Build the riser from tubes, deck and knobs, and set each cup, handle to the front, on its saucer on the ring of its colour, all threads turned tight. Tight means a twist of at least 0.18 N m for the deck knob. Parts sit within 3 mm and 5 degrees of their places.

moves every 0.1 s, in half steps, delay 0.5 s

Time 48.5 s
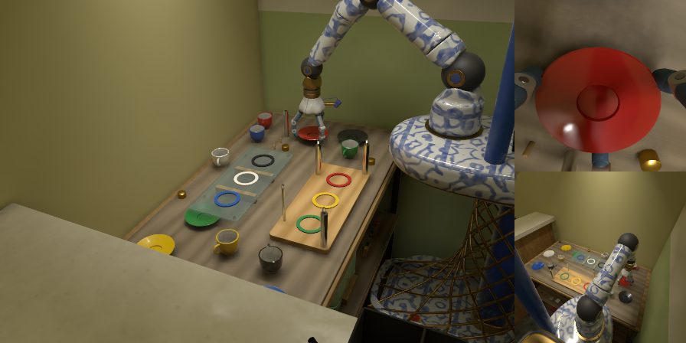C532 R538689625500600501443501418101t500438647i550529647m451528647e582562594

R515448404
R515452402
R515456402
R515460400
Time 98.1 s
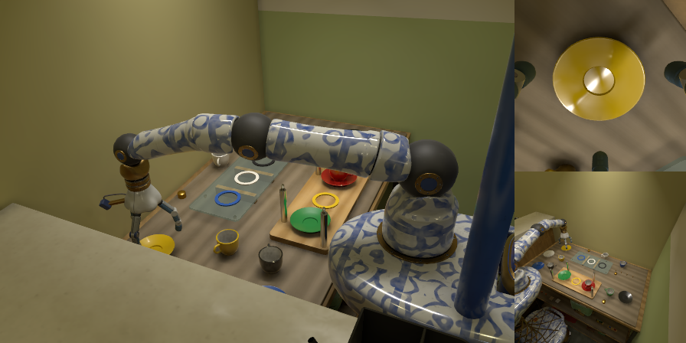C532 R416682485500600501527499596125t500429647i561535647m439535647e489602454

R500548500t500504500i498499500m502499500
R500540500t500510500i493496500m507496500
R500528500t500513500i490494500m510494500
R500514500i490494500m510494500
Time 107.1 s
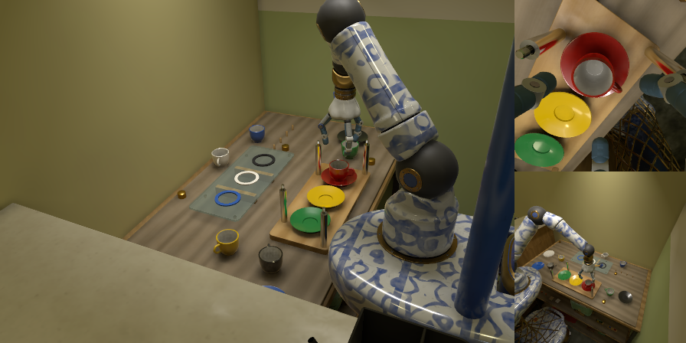C532 R555662554500600499591500458080t500447647i540523647m460523647e538559489

R519546580504496500500
R514546556
R506538530502498500500
R500522512
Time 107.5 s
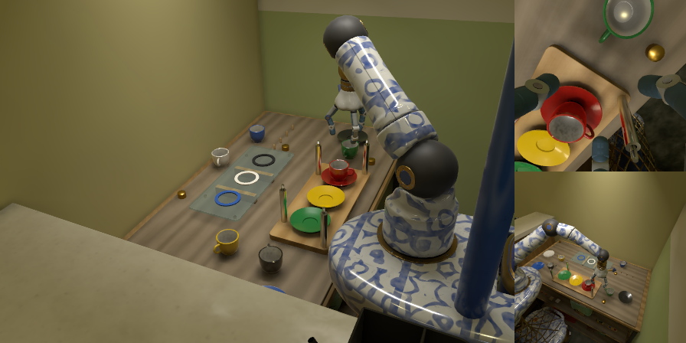C532 R562666575500600499593499462079t500451647i541523647m459524647e545576504

hold
hold
hold
R500512500502504500500
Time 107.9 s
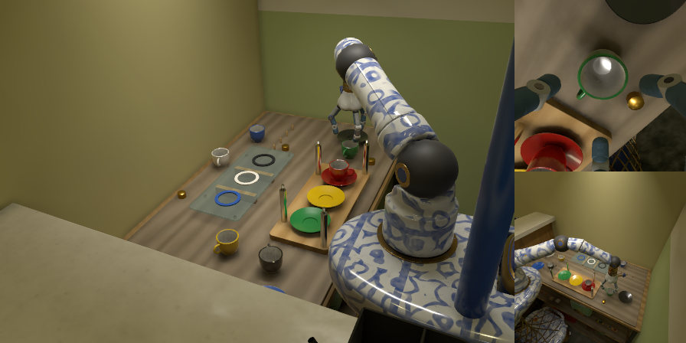C532 R567676590501600499593499464079t500452647i541524647m459524647e553593513

R500526500502508500500
R500536500500510500500
R500540500500508500500t500503500i498499500m502498500
R500534500t500509500i493496500m507496500
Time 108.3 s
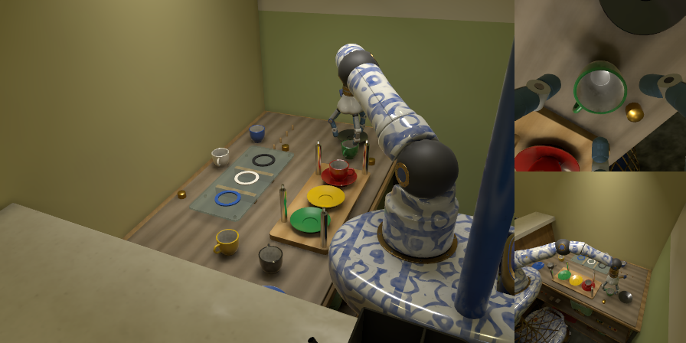C532 R566677591501600500594499465079t500452647i541524647m459524647e553593513

R500524500t500512500i490494500m510494500
Rt500512500i490494500m511494500
R500502500t500511500i490494500m510494500
Rt500504499i495497499m505497499
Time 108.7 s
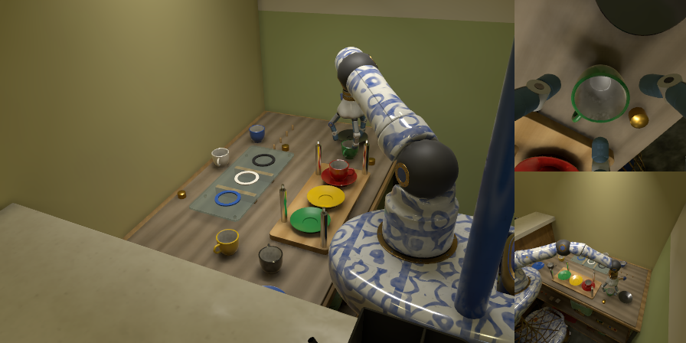C532 R566684591501600500591499460079t500452647i541524647m459524647e553597514

R500500500t500508497i491495497m509495497
Rt500512495i485491494m515491494
Rt500513496i484491494m516491494
R500496500
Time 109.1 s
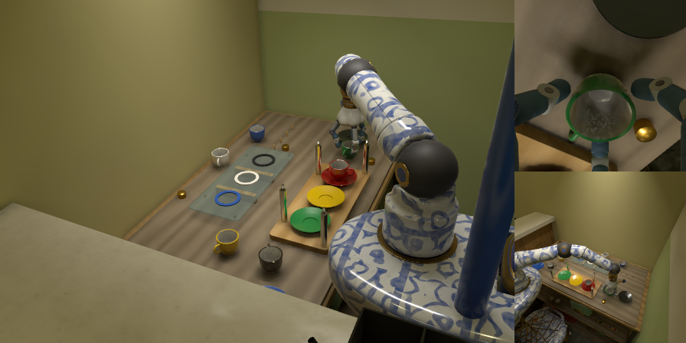C532 R566688591501600500591499459056t500465647i532518647m468518647e553599515

R500478500
R498458496500498500500
R492440480500488500500
R482428462500478500500
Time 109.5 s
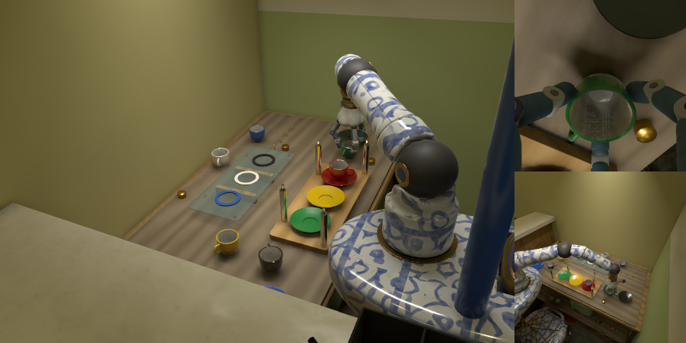C532 R566688591501600500591499459051t500467646i529517646m471517646e553599515

R472430442500466500500e456410454
R465440424498456500500e456408444
R459454416498452498500
R459462410498450498500
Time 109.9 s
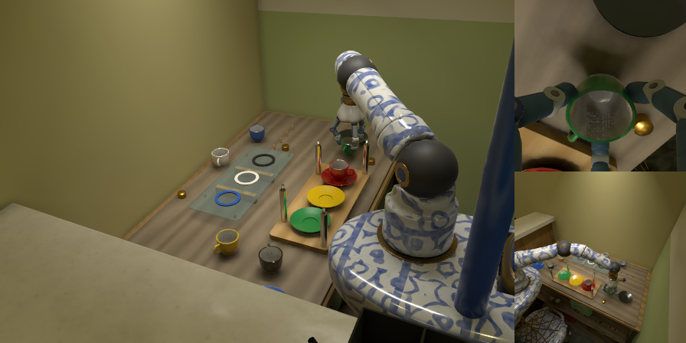C532 R566682590501600501592499460051t500467646i529517646m471517646e551592513

R457470408498450500500
R457476406498452500500
R455482406498452500500
R455486406498450500500
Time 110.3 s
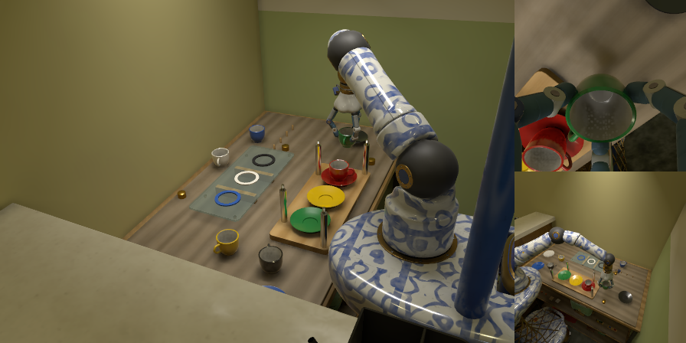C532 R560668577500600501599500487051t500467646i529517646m471517646e542572501

R455490406496450498500
R455494404496452498500
R455498404498452500500
R455500404498450500500
